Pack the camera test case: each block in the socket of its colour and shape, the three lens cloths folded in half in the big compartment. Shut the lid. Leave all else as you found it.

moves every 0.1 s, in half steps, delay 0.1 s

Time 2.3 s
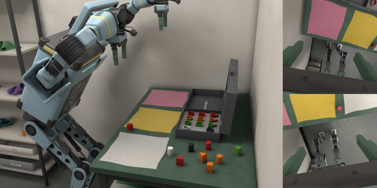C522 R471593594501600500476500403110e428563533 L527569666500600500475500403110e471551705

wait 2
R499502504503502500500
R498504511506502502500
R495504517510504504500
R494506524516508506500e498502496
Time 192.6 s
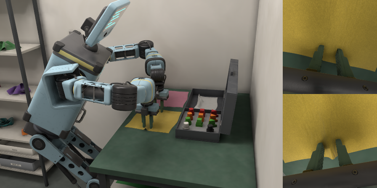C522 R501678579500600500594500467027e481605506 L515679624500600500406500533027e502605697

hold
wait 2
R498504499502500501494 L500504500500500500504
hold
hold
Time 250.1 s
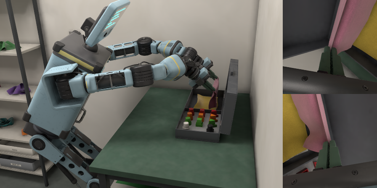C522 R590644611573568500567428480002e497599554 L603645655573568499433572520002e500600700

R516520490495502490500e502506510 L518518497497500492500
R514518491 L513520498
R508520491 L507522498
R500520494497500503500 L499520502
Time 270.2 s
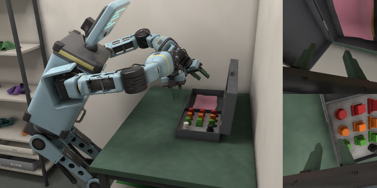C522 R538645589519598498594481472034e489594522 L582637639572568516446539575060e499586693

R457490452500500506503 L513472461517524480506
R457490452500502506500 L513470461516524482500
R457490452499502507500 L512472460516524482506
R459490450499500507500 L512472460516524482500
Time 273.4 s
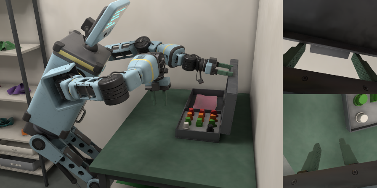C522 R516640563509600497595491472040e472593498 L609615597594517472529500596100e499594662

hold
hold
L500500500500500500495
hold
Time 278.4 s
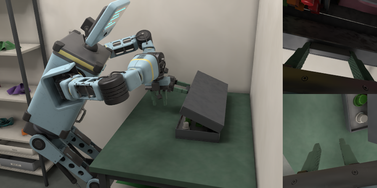C522 R516640563509600498595491472040e472593498 L555644613593523471530501596080e499589694

L485540502
L487540502503498503500
L487540502
L490534502
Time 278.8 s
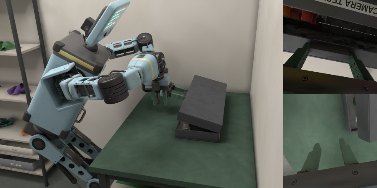C522 R516640563509600497595491472040e472592498 L552652614593524472529500596080e500593693

L492532501503500503500
L494528500
L494528500
L497526500e503526503
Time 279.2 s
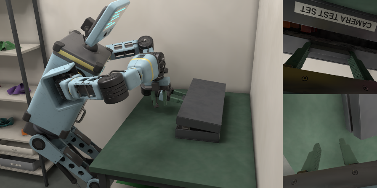C522 R516640563509600497595491472040e472592498 L550659615593524471529501596080e502599692

L497522500e502528510
L497518500503498503500e502526504
L497516500
R498500499 L498514499
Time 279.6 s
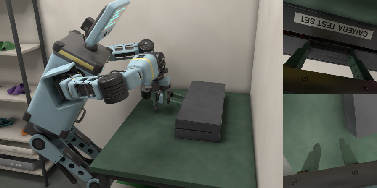C522 R516640563509600497595491472040e472592498 L550663615593525471529501596080e502604693

L500510500
L500510500
L500510500
L500508500
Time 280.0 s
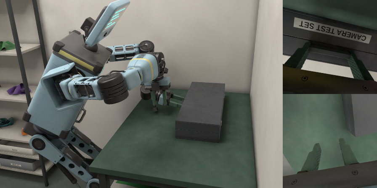C522 R516640563509600497595491472040e472592498 L550664615593525472529501596080e502605693

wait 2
L500504500503500503512
L500502500503500503522
L500500500
hold
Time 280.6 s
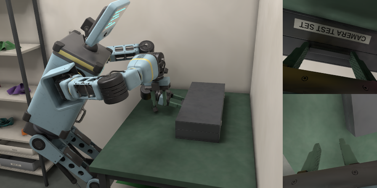C522 R516640563509600498595491472040e472592498 L550664615592526472529500596094e502605693

hold
hold
L496498502
L489498504
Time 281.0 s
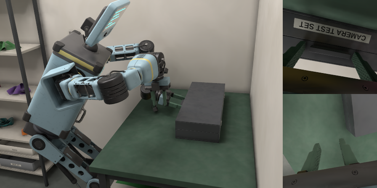C522 R516640563509600498595491472040e472592498 L550664615592526472529500596102e502605693

L479494506
L472492507
L469488508
L468484506502498504500
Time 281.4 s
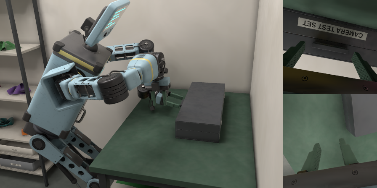C522 R516640563509600498595491472040e472592498 L545663616592526472529500596102e502604694

L466478505503498508500
L463474502504500511500e496466505
L465474501502500510500
L470476500502500510500
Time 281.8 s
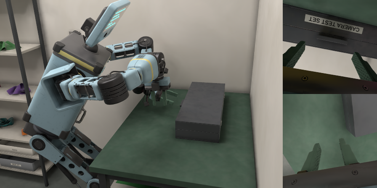C522 R516640563509600498595491472040e472592498 L537658617591533473529500596102e501599696

L479482500502500507500
L486492501502500504500
L494496500500500503500
hold
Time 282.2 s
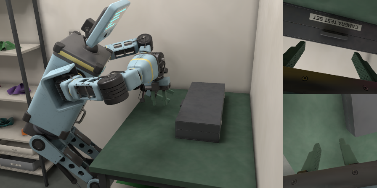C522 R516640563509600498595491472040e472593498 L533654617589537473529500596102e500595697

hold
hold
hold
hold
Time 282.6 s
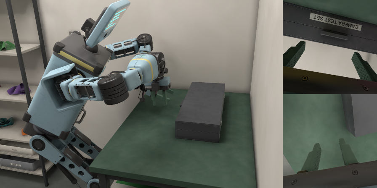C522 R516640563509600498595491472040e472593498 L533654617589537473529500596102e500595697

hold
hold
hold
hold
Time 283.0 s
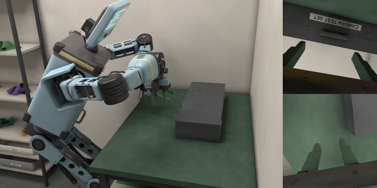C522 R516640563509600498595491472040e472593498 L533654617589537473529500596102e500595697

done
